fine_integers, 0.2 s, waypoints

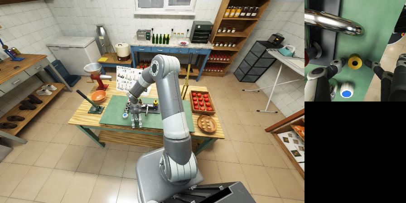R 553 91 80, -4 1 -100, -97 25 4, 54, tips 0 -39 176, 30 123 159, 0 37 178, -30 125 157. Base. Head -19 49. Camera 14 131 896, 62 -21 -75, -33 -94 0
55285,9139,7990,19061,-24586,-499,5359,0,-3947,17576,3034,12269,15885,0,3743,17806,-3034,12463,15671,0,0,0,-3336,8554

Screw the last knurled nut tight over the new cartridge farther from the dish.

55320,9146,7866,19069,-24599,-481,5417,0,-3917,17579,3034,12479,15706,0,3789,17764,-3034,12439,15695,6,-3,3,-3320,8566
